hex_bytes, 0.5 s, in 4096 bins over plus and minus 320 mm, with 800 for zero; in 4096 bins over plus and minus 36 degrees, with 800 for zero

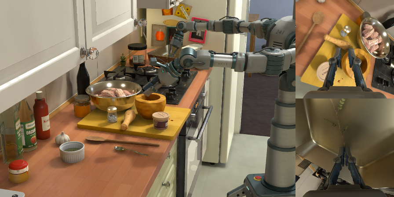R 137 711 2766, -39 90 -19, 92 37 -14, 1. L -4 563 1685, -72 66 23, -8 -40 91, 19. Base. Camera 741, 0 34 94, 100 1 0

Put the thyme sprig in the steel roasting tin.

7FD7FF802800800800CD5800800800800800800CD5800800800
